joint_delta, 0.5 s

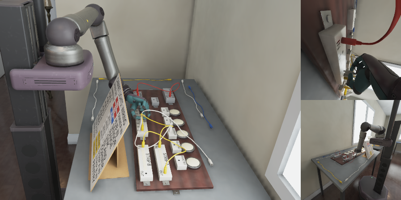R joints -77 87 -23 106 -59 42 113, 373 63 859, 4 -85 -52, 100 0 8, 0, tips 17 35 106, 19 56 109, 7 45 64, -10 43 57, -22 41 52. Torso joints 854. Base. Camera 265 -984 1510, 12 88 -46, 99 -10 6

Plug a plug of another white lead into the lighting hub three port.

R500507502494502500502499t504524484i505478484m500500499r500500499l501501499
